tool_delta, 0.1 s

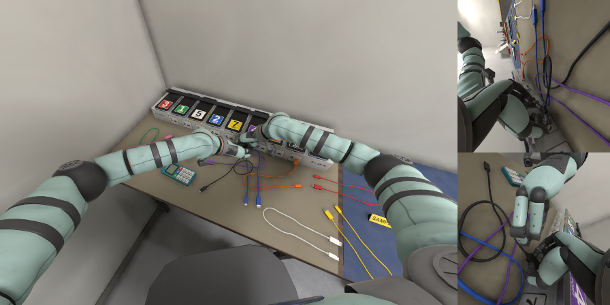R 82 551 412, 3 99 12, -95 -1 33, 5, tips 13 27 90, 15 51 91, 5 38 52. L 58 520 381, 26 69 67, -93 0 37, 18, tips 14 -18 90, 14 -60 91, 5 -36 62. Base. Head -9 46. Camera 1330, 2 82 58, 100 -2 0

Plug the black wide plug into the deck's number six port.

R498500500500500502495t500507497i501493497m500500500 L500500501500500500501t500501500i500500500m500500500 B500500500
